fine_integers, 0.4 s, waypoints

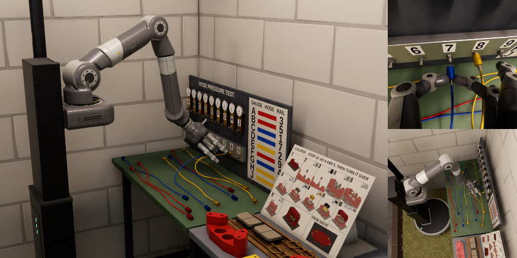R 688 32 113, 68 -14 -72, -20 -98 0, 9, tips 0 -19 159, 30 100 174, 0 13 161, -30 100 174. Base. Camera -509 -1946 830, 47 85 -26, 88 -48 -1
68787,3211,11299,28298,-2923,11386,888,0,-1929,15907,3034,10024,17388,0,1289,16071,-3034,9978,17360,0,0,0

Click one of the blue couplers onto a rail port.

69485,2943,11404,28247,-2615,11736,0,0,78,14564,3034,9642,17520,0,-1559,14022,-3034,9598,17513,-25,0,-1
